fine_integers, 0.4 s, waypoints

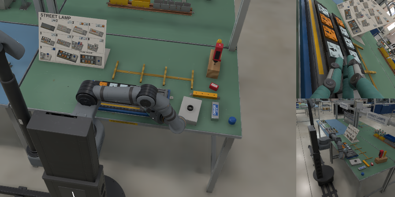R 379 -232 74, 62 75 -24, 16 18 97, 11. Base. Camera -779 -404 1453, 65 7 -76, 15 -99 3
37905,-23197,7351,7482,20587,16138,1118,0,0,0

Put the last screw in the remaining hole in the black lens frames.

37891,-23182,6868,7481,20600,16130,781,3,-16,0
